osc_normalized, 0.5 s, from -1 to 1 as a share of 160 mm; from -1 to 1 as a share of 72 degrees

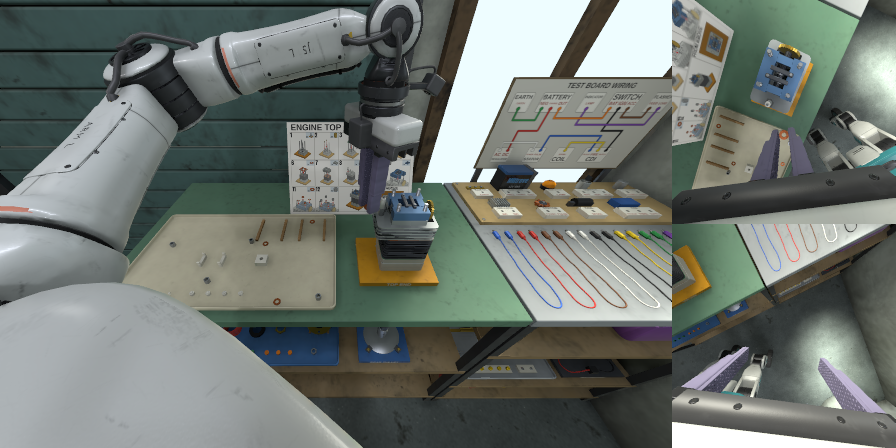R 405 -302 299, 0 0 -100, 0 -100 0, 128. L 469 191 243, -1 0 -100, -44 -90 0, 17. Base. Head 34 42. Camera 139 47 505, 62 42 -67, 56 -83 0

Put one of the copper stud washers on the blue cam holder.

[0.000, 0.000, 0.000, 0.000, 0.000, 0.000, -1.00, 0.307, -0.259, 0.005, -0.001, -0.002, 0.005, 1.00, 0.000, 0.000, 0.000, 0.000, 0.000]
